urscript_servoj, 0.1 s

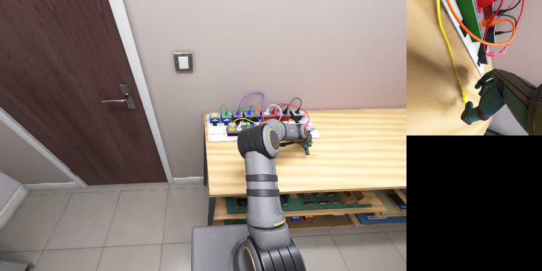R joints -7 57 -52 90 4 13 0, 486 -372 25, -33 -52 -79, 84 -54 0, 21, tips 13 15 90, 14 62 92, 5 36 62. Torso joints 548. Base. Camera 20 155 645, 68 -3 -73, -4 -100 0
servoj([-0.1217, 0.9931, -0.9126, 1.5634, 0.0751, 0.2284, 0.0082])
rq_move(187)
set_thumb([0.013, 0.015, 0.090])
set_index([0.014, 0.062, 0.092])
set_middle([0.005, 0.036, 0.062])
set_torso([0.548])
set_base([0.000, 0.000, 0.0000])

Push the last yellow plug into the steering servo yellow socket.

servoj([-0.0850, 1.0204, -0.8897, 1.5668, 0.0794, 0.1824, 0.0052])
rq_move(201)
set_thumb([0.013, 0.017, 0.090])
set_index([0.015, 0.057, 0.092])
